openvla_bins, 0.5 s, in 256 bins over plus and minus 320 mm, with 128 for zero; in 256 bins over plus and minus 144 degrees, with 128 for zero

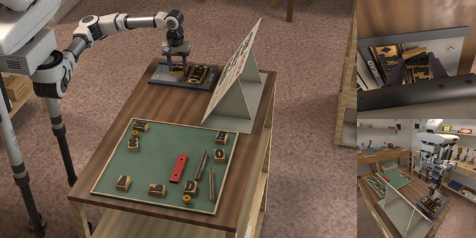R -4 -212 2156, 6 79 61, -98 -6 17, 49. Base. Camera 1226, -5 -79 -61

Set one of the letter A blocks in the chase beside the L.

128 124 136 128 132 131 93 128 128 128
